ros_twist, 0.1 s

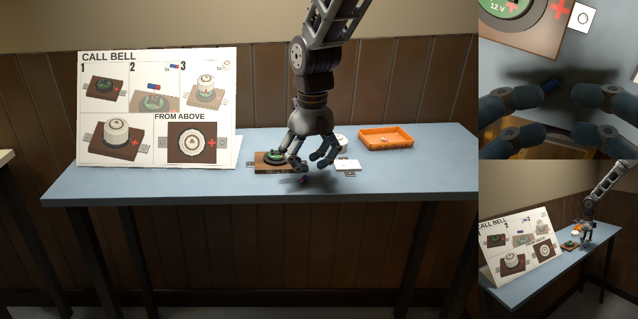R 802 211 40, 0 0 -100, 33 -94 0, 21, tips 18 -19 131, 18 18 131, -18 18 131, -18 -18 131. Camera 121 320 456, 86 6 -50, 4 -100 -5

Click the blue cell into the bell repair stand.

twist: {linear: {x: -0.010, y: 0.023, z: 0.029}, angular: {x: 0.01, y: 0.00, z: -1.52}}
gripper: {position: 0.021}
thumb: {thumb_x: 0.000, thumb_y: 0.000, thumb_z: 0.000}
index: {index_x: 0.000, index_y: 0.000, index_z: 0.000}
middle: {middle_x: 0.000, middle_y: 0.000, middle_z: 0.000}
ring: {ring_x: 0.000, ring_y: 0.000, ring_z: 0.000}
